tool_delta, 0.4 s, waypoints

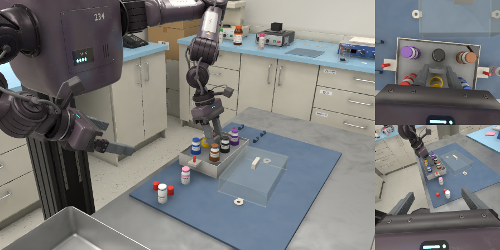R -162 348 671, 63 51 58, 62 11 -78, 110. L 91 498 946, 28 94 -19, -58 0 -82, 39. Base. Camera 1420, 0 43 90, 100 0 0

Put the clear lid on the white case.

R500500500500500500500 L504501490500500500511 B500500500
